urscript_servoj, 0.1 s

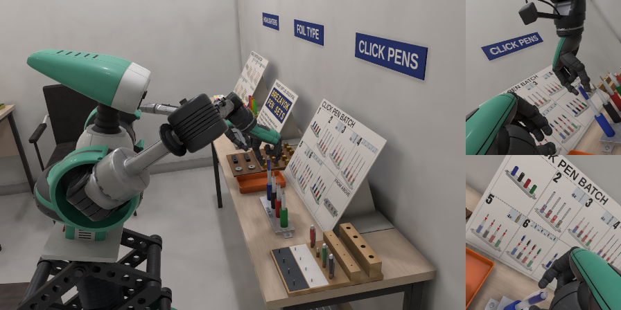R joints 139 18 -110 103 81 -72 92, 543 34 945, 3 3 -100, 100 -9 2, 15, tips 15 24 124, 16 65 125, 7 43 66, -10 41 58, -22 40 52. L joints 101 96 -93 130 152 -13 -63, 502 195 939, 44 -52 -74, -56 48 -67, 8, tips 15 -35 125, 21 -58 125, 4 -59 126, -12 -59 122, -28 -61 110. Torso joints 142. Base. Camera 301 -1034 1446, 11 91 -40, 98 -16 -8
servoj([2.4334, 0.3093, -1.9128, 1.7944, 1.4138, -1.2650, 1.6108]) # right
rq_move(215) # right
set_thumb([0.015, 0.024, 0.124]) # right
set_index([0.016, 0.065, 0.125]) # right
set_middle([0.007, 0.043, 0.066]) # right
set_ring([-0.010, 0.041, 0.058]) # right
set_little([-0.022, 0.040, 0.052]) # right
servoj([1.7696, 1.6810, -1.6228, 2.2703, 2.6530, -0.2220, -1.1052]) # left
rq_move(233) # left
set_thumb([0.015, -0.035, 0.125]) # left
set_index([0.021, -0.058, 0.125]) # left
set_middle([0.004, -0.059, 0.126]) # left
set_ring([-0.012, -0.059, 0.122]) # left
set_little([-0.028, -0.061, 0.110]) # left
set_torso([0.142])
set_base([0.000, 0.000, 0.0000])

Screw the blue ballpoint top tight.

servoj([2.4361, 0.3017, -1.9149, 1.7953, 1.4067, -1.2696, 1.6221]) # right
rq_move(211) # right
set_thumb([0.015, 0.025, 0.124]) # right
set_index([0.015, 0.068, 0.125]) # right
set_middle([0.007, 0.044, 0.069]) # right
set_ring([-0.010, 0.041, 0.062]) # right
set_little([-0.021, 0.039, 0.058]) # right
set_index([0.021, -0.058, 0.126]) # left
set_base([0.000, 0.000, -0.0001])
